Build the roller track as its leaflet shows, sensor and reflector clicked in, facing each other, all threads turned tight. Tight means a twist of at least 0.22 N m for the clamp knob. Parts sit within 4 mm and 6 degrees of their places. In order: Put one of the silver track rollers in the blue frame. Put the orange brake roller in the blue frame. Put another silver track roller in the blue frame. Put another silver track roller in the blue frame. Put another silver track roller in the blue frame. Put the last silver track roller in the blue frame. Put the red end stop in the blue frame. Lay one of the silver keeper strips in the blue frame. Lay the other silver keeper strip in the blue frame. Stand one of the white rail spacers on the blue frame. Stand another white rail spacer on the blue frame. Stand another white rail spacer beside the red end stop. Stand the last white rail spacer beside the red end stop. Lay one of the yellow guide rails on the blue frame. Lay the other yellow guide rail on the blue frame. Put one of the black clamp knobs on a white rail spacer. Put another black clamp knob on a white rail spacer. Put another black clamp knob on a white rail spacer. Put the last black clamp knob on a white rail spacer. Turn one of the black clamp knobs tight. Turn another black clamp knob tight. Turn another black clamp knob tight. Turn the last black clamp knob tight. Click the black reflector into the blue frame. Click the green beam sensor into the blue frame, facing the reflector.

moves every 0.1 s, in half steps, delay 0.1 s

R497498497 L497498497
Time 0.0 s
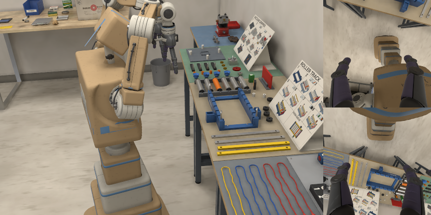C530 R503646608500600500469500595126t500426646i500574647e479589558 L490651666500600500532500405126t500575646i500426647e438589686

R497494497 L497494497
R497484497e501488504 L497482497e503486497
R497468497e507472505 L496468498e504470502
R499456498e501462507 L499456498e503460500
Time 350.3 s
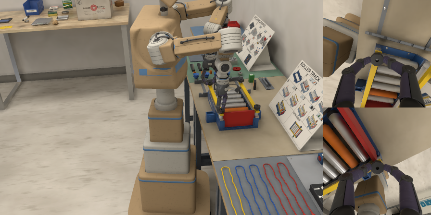C530 R564713617500600500442500418025t500480645i500521646e561610575 L559713693500600500597500526025t500521645i500480646e580614733

R495496504501604502500e502508499 L497498500500602500500e497490497
R497498505501606502500 L497496500499602498500
R497498505500594500500 L497496500499592498500
R497496505502572499500 L497498500500570500500
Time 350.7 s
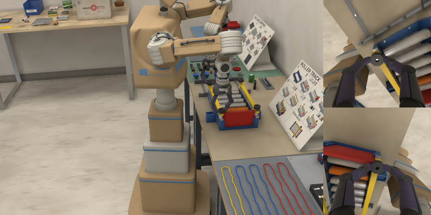C530 R564713617500600500401500485025t500480645i500521646e561612573 L559713693500600500587500451025t500521645i500480646e580613732

R497496505502556499500 L497496500500556500500
R498498507500552500500 L497496500500552500500
R498496507500552500500 L497496500500552500500
R498496507502552499500e500502500 L497496500498552501500
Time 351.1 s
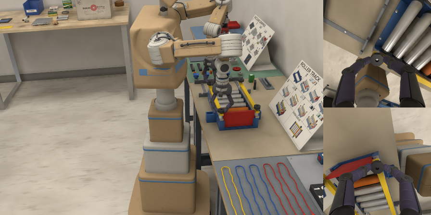C530 R564713616500600499405500532025t500480645i500521646e561614572 L559713693500600501555500417025t500521645i500479646e580612731

R498496507502550499500 L497496500498552501500e498492501
R498496507502550499500 L496496501500552500500
R499496506502552499500 L496496501499552498500
R499496506501552502500 L496496501500552500500
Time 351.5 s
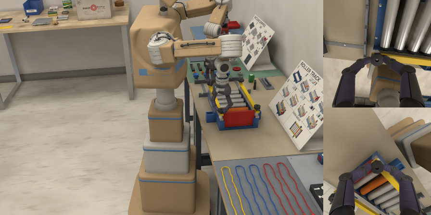C530 R564713616500600500425501566025t500479645i500521646e561615572 L559713693500600501518501402025t500521645i500479646e580611731

R499496506500552500500 L496496501500552500500
R499496506502550499500 L497496500498552501500
R499496506502550499500 L496496501498552501500
R499496506500552500500 L496496501500552500500
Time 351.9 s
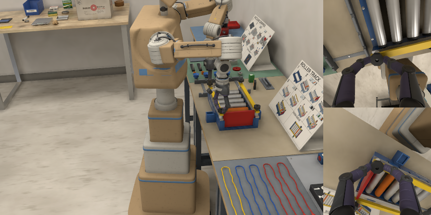C530 R564713617500600500456500590025t500479645i500521646e561617571 L559713693500600500479500402025t500521645i500479646e580611731

R499496506500552500500e501500502 L496496501500552500500
R499496506502552499500 L497496503500552500500
R499496506502552499500 L497496503500552500500e497492497
R501496504502552499500 L496496501500552500500
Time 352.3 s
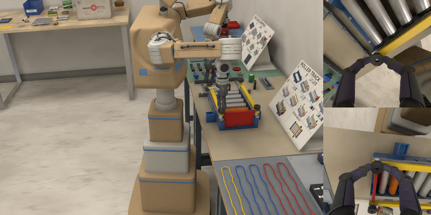C530 R564713617500600500493500600025t500479645i500521646e561617571 L559713693500600500443501418025t500521645i500479646e579610730

R501496504500544500500 L496496501498546501500
R499496506500530500500 L497496503498532501500
R498496504500522500500 L497496503500522500500
R498498501500498500500 L498498501500498500500
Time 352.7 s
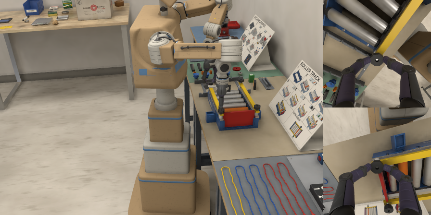C530 R564713617500600500524500597025t500479646i500520646e561618571 L559713693500600500420500440025t500521645i500479646e579609730

hold
hold
hold
hold
L498498501500512500500
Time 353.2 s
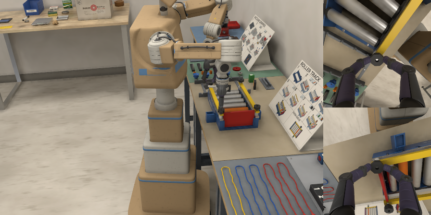C530 R564713617500600500522500597025t500479645i500521646e561619571 L559713693500600500421500438025t500521645i500479646e579610730

L498498501500522500500
L498498501500526500500
L498498501500526500500
R498498501500500500500 L498498501500492500500
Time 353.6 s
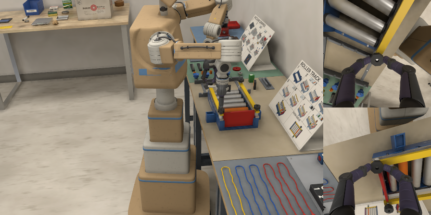C530 R564713617500600500522500597025t500479645i500521646e561619571 L559713693500600500414500449025t500521645i500479646e579610730

hold
hold
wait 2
Rt500514495i500479492 Lt500486495i500522491
Rt500502499i500496499 Lt500498499i500504499
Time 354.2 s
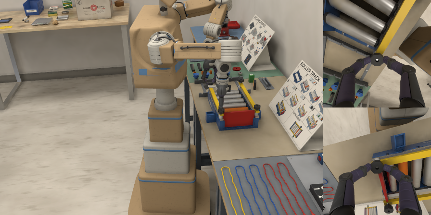C530 R564713617499600500522500598025t500479646i500521646e561619571 L559713693500600500416500445025t500521645i500479646e579610730

Rt500498500i500502500 Lt500502500i500498500
Rt500497500i500504500 Lt500503500i500496500
Rt500494500i500506500 Lt500506500i500493500
Rt500494500i500506500 Lt500507500i500493500
Rt500496500i500504500 Lt500504500i500496500
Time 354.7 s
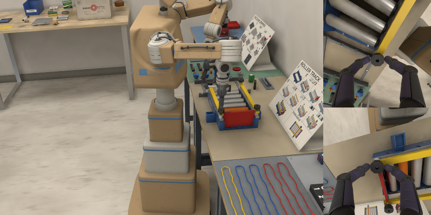C530 R564713617499600500522500597036t500473646i500526646e561619571 L560713693500600500416500446036t500527646i500474647e579610730

hold
hold
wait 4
R497476500 L497478500
R498456501500496500500t500499500i500501500 L498458501500498500500i500499500
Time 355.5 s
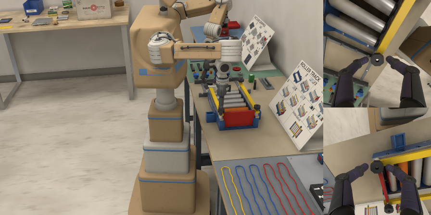C530 R564713617499600500522500597041t500471646i500528646e561619571 L559713693500600500416500446041t500530646i500471647e579610730

R504446502500484500500e492446506 L501448502500484500500
R513448503500466500500e491440508 L508448501500466500500
R525466503500438500500e493462508 L517466502500440500500
R535488502500414500500e499486508 L525486503500418500500
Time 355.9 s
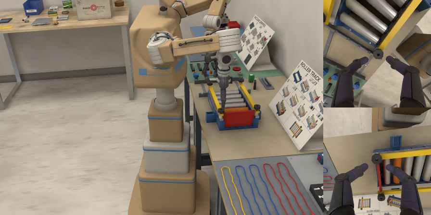C530 R566702617500600500503500600043t500470646i500529646e559608571 L561702693500600500428500431042t500530646i500471647e577602733

R541498503500400500500e503492513 L531496503500402500500
R542498505500396500500e504492515 L532498502500398500500
R541498503500392500500e505498516 L530498502502394499500
R541496503500394497500 L530498502502398499500
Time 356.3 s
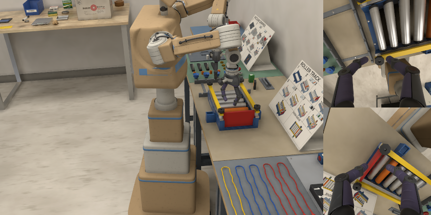C530 R575702618499600500434499575043t500470646i500529646e560606573 L568702694499600500493500400042t500530646i500471647e577602737

R542498502500392497500 L531498503500394497500
R541498503499394498500 L530498502499396498500
R542496505499394498500 L530498502500396500500e502508509
R541496503502394499500 L531498503500396500500
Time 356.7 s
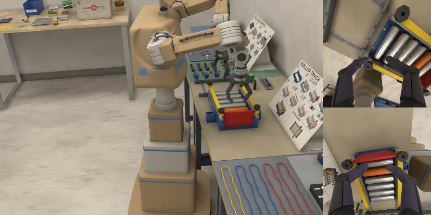C530 R585702618499600499400499503043t500470646i500529646e561604578 L575702694500600500567500426042t500530646i500471647e578605740

R540498501502394499500 L530498502502398499500
R542496502500394497500 L530498502502396499500
R544496503500394497500e507506531 L530496502500396497500
R541498503500394500500e509518527 L530496502499398498500
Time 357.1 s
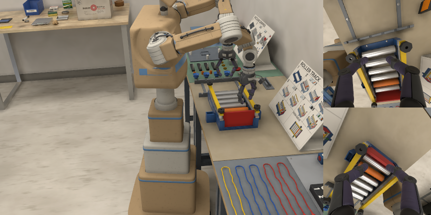C530 R595702619500600500428500430043t500470646i500529646e561602585 L583702695500600500600500496042t500530646i500471647e578607742

R540498501500394500500e510524525 L531498501500394500500
R540498501500402497500e509520527 L531498503502396499500e501502494
R534498501500414497500e507518528 L530498502502396499500e499496493
R524496501500432497500e506518523 L528496500499398498500e501504494
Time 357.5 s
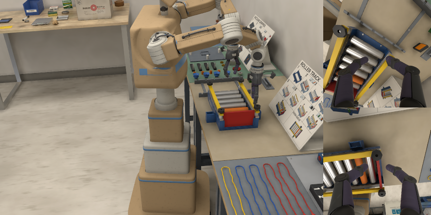C530 R605702619499600500496500400043t500470646i500529646e563606590 L590702695500600500573500568042t500530646i500471647e579609742

R514498502500452500500e505514519 L531496501499394498500e502510496
R507498499500472500500e504510515 L530498502500398500500e501504489
L530498502500398500500e503508487
R497498500 L528496500502404499500e504514492
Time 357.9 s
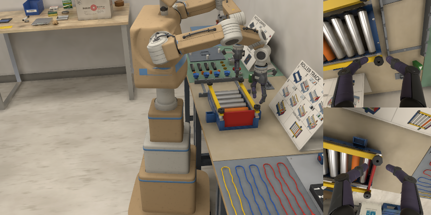C530 R608702620499600500528500404043t500470646i500529646e564608594 L597702696499600500503500600042t500530646i500471647e579610741

L524498501502416499500e502508490
L517498502499434498500e500496490
R496496498500498500500 L511496501499454498500
L506496501500474500500
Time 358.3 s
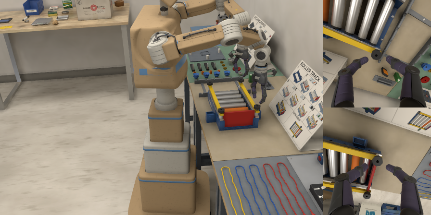C530 R608702620500600500528500404043t500470646i500529646e564608594 L603702696500600500446500584042t500530646i500471647e579610740

L502498499500488500500
R497498500
hold
hold
hold
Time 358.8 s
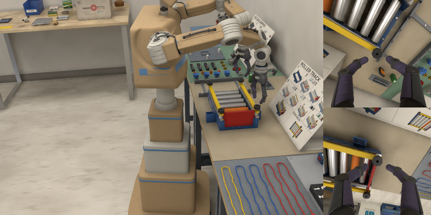C530 R608702620500600500529500404043t500470646i500529646e564608594 L604702696500600500440500580042t500530646i500471647e579611739

hold
R496498498
R495498497
hold
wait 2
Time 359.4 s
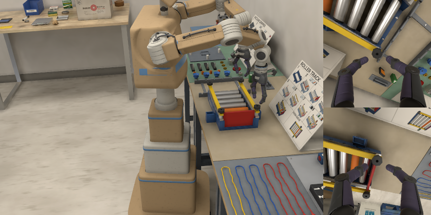C530 R608702619500600500529500404043t500470646i500529646e564608594 L604702696500600500440500580042t500530646i500471647e579611739

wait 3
R497504500500492500500 L496502501502486499500
R497512500500482500500 L496510501502470499500
R497522500500470497500 L497520500500448500500
R497526500500462497500 L497526500500434500500e504522492
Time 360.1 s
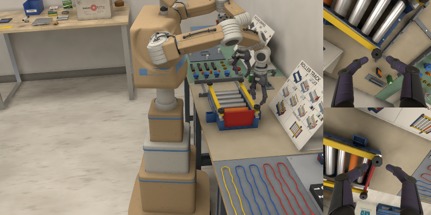C530 R608704620500600500538500407043t500470646i500529646e564609594 L604704696500600500428500569042t500530646i500471647e580612739

R496528498500468500500 L497524500499440498500e502514493
R494524499500480500500 L497522500499456498500e502514496
R497520500500490500500 L496522501500476500500
R497516500t500505500i500495500 L496518501t500495501i500506500
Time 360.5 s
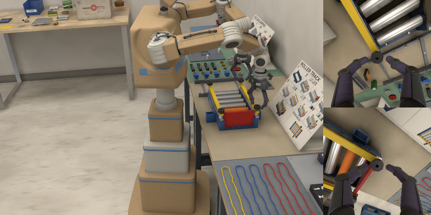C530 R608710619500600500556500417043t500470646i500529646e565611595 L604710696500600500407500536042t500530646i500471647e580616739

Rt500504500i500498500 L497510500t500499500i500503499
R496500498t500506499i500490498 Lt500491498i500515496
Rt500503500i500496500 Lt500495500i500505500
Rt500504501i500496501 Li500498501
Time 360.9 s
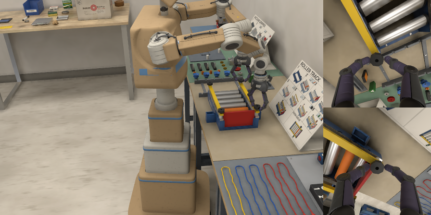C530 R608712619500600500556500417032t500475645i500523646e565613595 L604712696500600500406500535030t500524645i500477645e581618738

Rt500503501i500502501 Lt500499500i500505499
Rt500504499i500493498 Lt500490496i500519493
Rt500512495i500479492 Lt500481492i500532486
Rt500520491i500468485 Lt500480491i500533484
Rt500521491i500468485 Lt500479491i500533484
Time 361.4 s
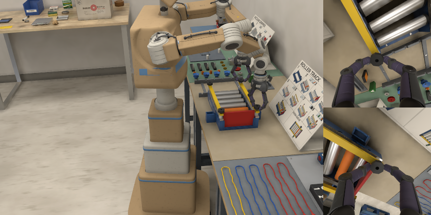C530 R608712619500600500556500417027t500478646i500522646e565613595 L604712696500600500406500535026t500521645i500478646e581618738

Rt500523490i500467484
hold
hold
R496496501502546499500 L497496500500546500500
R496496501502592499500e504532489 L497496500500592500500
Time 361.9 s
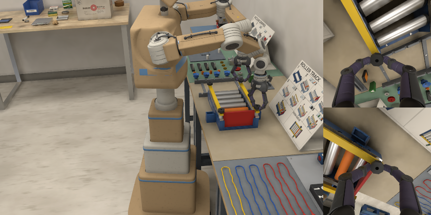C530 R608712619500600500556500417025t500479645i500521645e565613595 L604712696500600500406500535026t500521645i500479645e581618739

R497496500500608500500 L497496500500608500500
R497496500500612500500 L497496500500612500500
R497496500500612500500 L496496501500612500500e496474483
R496496498500612500500 L496496501500612500500
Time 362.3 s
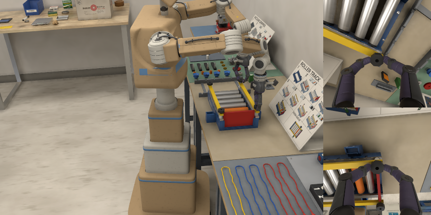C530 R608712620500600500484500401025t500479645i500521645e566619593 L604712696500600500456500590025t500521645i500479645e580615737

R496496498500610500500 L496496501500610500500e499496493
R496496498500610500500 L496496501500610500500
R494496499500610500500e501506507 L496496501500612500500e499500493
R494496499500610500500 L496496501500612500500e501504494
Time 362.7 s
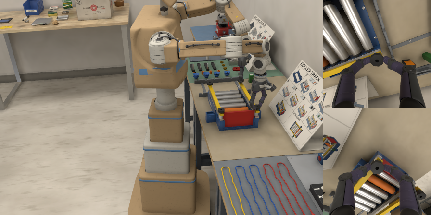C530 R608712620500600500416500446025t500479645i500521645e566624592 L604712696500600500538500593025t500521645i500479645e580611735

R496496498500610500500e500502510 L496496501500610500500e500504497
R496496498500612500500e500498510 L496496501500612500500e501504494
R494496499500608500500e499500508 L496496501500610500500e502510496
R494496499500610500500e499502508 L496498501500612500500
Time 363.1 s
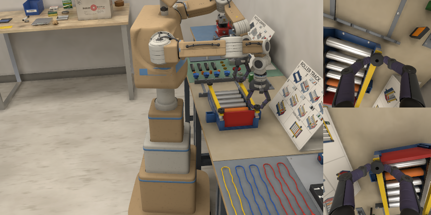C530 R608712619500600500403500526025t500479645i500521645e566623592 L604712696500600500594500533025t500521645i500479645e580611735

R494496499500612500500e501502507 L496498501500610500500e501502494
R494496499500612500500e502504509 L496496501502612499500
R494496499500610500500e501502507 L496496501500612500500e502504499
R494496499500610500500e501500507 L497496503500610500500e504512505
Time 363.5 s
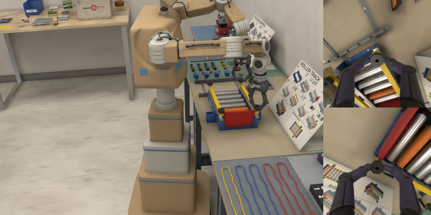C530 R608712619500600500455500589025t500479645i500521645e566623592 L604712696500600500587500452025t500521645i500479645e579610734

R494496499500610500500e499504508 L497498503500608500500
R494496499500610500500e501506507 L496498501500610500500e501500494
R494496499502610499500e501502507 L497496500500610500500e500510500
R494496499500608500500e499500508 L498496501500610500500
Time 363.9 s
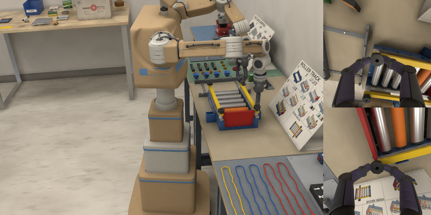C530 R608712619500600500537500593025t500479645i500521645e566623592 L604712696500600500522500402025t500521645i500479645e580611735

R494496499500612500500 L496498501500612500500e500502497
R494496499502608499500t500517494i500474490e501506504 L497496500500608500500t500484494i500525490
R497496500502612499500t500506498i500491497e501498507 L497496500500612500500t500494498i500509497e497490487
R497498500500602500500t500499500i500501500 L497498500499604498500t500501500i500499500
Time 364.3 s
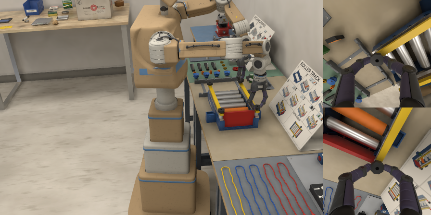C530 R608712619500600500594500535025t500479645i500521646e566624592 L604712696500600500442500418025t500521645i500479646e580610734

R494496499500562500500t500497500i500503500 L496496501500564500500t500503500i500497500
R497498500500524500500t500496500i500503500 Lt500503500
R496498498
hold
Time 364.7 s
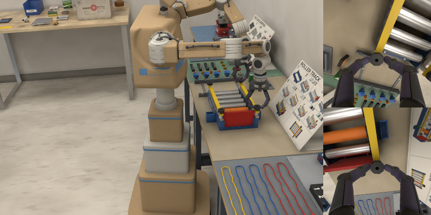C530 R608712619500600500599500486032t500475645i500524646e566625592 L603712696500600500410500456031t500524645i500476646e579608733

Rt500499500i500502500
R496496501500492500500t500499500 L498496501500492500500
R497496500500452500500t500499500i500502500 L498496501500452500500
R497498500500412500500 L497498500499410498500t500501500i500499500
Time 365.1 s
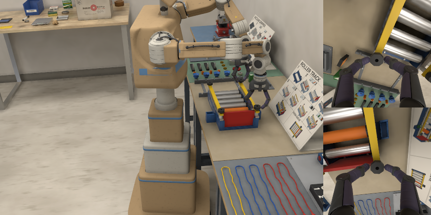C530 R608712620500600500599500489036t500473646i500526646e566625592 L604712696500600500411500454033t500525645i500476646e579608733

R496498498500392500500e501480507 L497498500499390498500i500498500
R494496499500392500500t500499501 L497498500500388500500
R494494499500392500500 L496498501501388502500t500502501
R497496500500390500500 L497496500500386500500i500499501
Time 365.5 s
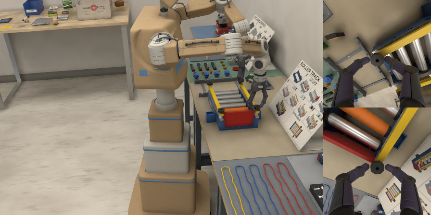C530 R608712620500600500581500559038t500473646i500527646e566620593 L604712696500600500468500405035t500526645i500474646e580613736

R497498500500392500500 L497498500500388500500
R496498498500392500500 L498498501502388499500
R496496498500390500500e501502504 L497496500502386499500e503516497
R494496499500388500500 L496496498500384500500
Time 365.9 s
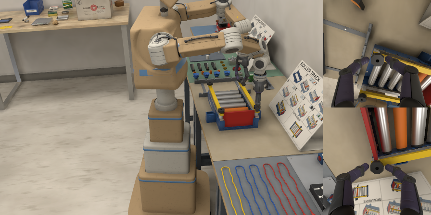C530 R608712619500600500511500599039t500472646i500527646e565616594 L604712696500600500551500414038t500527646i500473647e580618739

R496498498500388500500e501506504 L497498500500386500500e502506496
R497498500500390500500e501510504 L496500501500388500500e500498490
R496498498500392500500e501506504 L497496500500388500500
R497496500499390498500e499504506 L497496500500386500500e501504492
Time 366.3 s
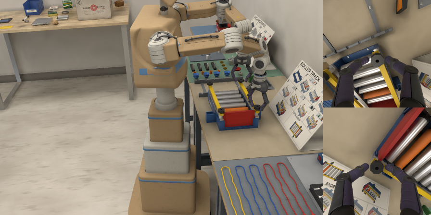C530 R608712619500600500433500574039t500472646i500527646e565617594 L604712696500600500599500483038t500528646i500473647e581619739

R497496500499392498500e501504504 L497496500500388500500
R497496500500388500500e499504506 L497496500500384500500e503498495
R497496500500390500500e501502507 L496498501500388500500
R496498498500390500500e501504507 L497496500500388500500e499496493
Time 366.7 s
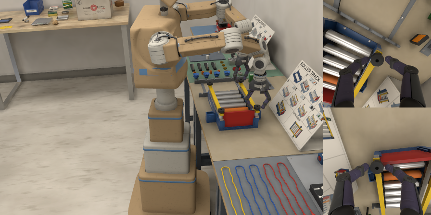C530 R608712619500600500400500499039t500472646i500527646e565617594 L604712696500600500576500565038t500528646i500473647e581620739

R494498499500390500500e501504504 L497498500500384500500e501496494
R496496498499392498500e501504504 L497496500500386500500e499502496
R496496498499390498500e501504504 L497496500500388500500e500502497
R497498500500390500500e501504507 L497496500500388500500e502504499
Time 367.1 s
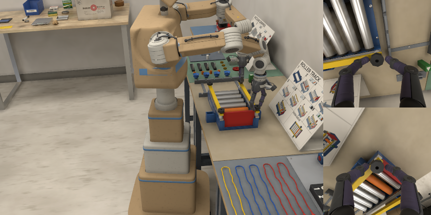C530 R608712619500600500434500425039t500472646i500527646e565616594 L604712696500600500500500600038t500528646i500473647e581619739

R497498500500390500500e501506507 L497498500500388500500e499502493
R496496498500392500500t500506500i500496501 L497498500500388500500t500495500i500505500
R496496498500390500500e499500506 L497496500500384500500e502502496
R496498501500398500500t500506499i500496500 L496498501500394500500t500495500i500505500
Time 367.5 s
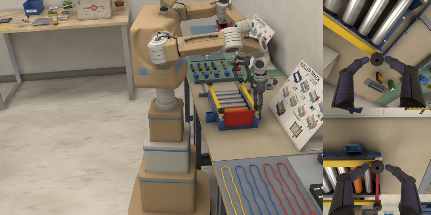C530 R608712619500600500512500401037t500473647i500526646e565616594 L604712696500600500424500565036t500526646i500474647e581620739

R496498498500438500500i500494500 L497496500500436500500t500495500i500505500
R497496500500476500500t500501500i500494500 L496496501500476500500t500496499i500507498
Rt500509497i500487496 Lt500487495i500520492
Rt500519493i500475489 L497498500t500479491i500532485
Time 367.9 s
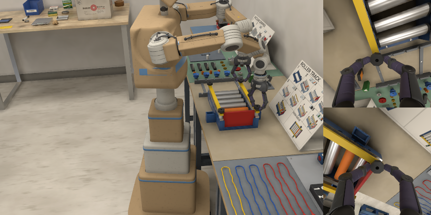C530 R608712619500600500558500418029t500477646i500523647e565615595 L604712696500600500402500519028t500522646i500477647e581621739

R494498499500508500500t500525489i500467483 L497498500500508500500t500477490i500535483e501492494
R497496500500548500500 L497496500500548500500t500477490
R497496500502590499500t500525489i500466483 L497496500500592500500
R496496498502608499500 L497496500500610500500
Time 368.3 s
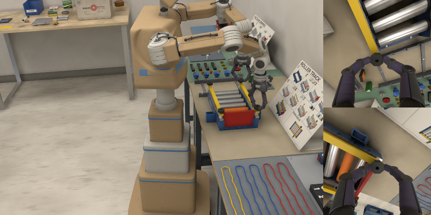C530 R608712620500600500545500410025t500479646i500521646e565616594 L604712696500600500406500534025t500521645i500479646e581619739

R496496498500610500500 L497496500500612500500e499478486
R496496498500610500500 L497496500499610498500
R496496498500610500500 L497496500499612498500
R496496498500612500500 L497496500500614500500e496476483
